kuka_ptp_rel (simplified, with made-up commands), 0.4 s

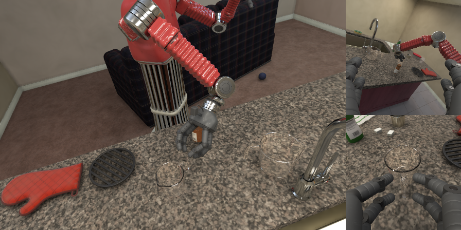R joints -55 135 9 84 -97 78 50, 433 -677 1020, -28 -76 -59, -94 35 0, 29, tips 18 -23 146, 18 23 146, -18 23 146, -18 -23 146. L joints 46 26 -14 116 -77 69 -88, 454 40 1302, 8 -99 -7, -89 -10 44, 126, tips 18 74 147, 18 -74 147, -18 -74 147, -18 74 147. Torso joints 497. Camera 643 -1093 1574, -38 66 -64, 91 39 -15

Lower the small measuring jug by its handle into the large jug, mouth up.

R: PTP_REL {A1 -4.25, A2 -0.96, A3 -0.18, A4 -2.33, A5 -1.47, A6 -3.41, A7 0.71}
R: GRIP(18.5)
R: SET_thumb({thumb_x 0.0, thumb_y 0.1, thumb_z 2.0})
R: SET_index({index_x 0.0, index_y 3.3, index_z 3.7})
R: SET_middle({middle_x 0.0, middle_y 3.3, middle_z 3.7})
R: SET_ring({ring_x 0.0, ring_y -3.3, ring_z 3.7})
L: PTP_REL {A1 0.14, A2 -0.01, A3 -0.03, A4 -0.02, A5 -0.01, A6 0.00, A7 0.11}
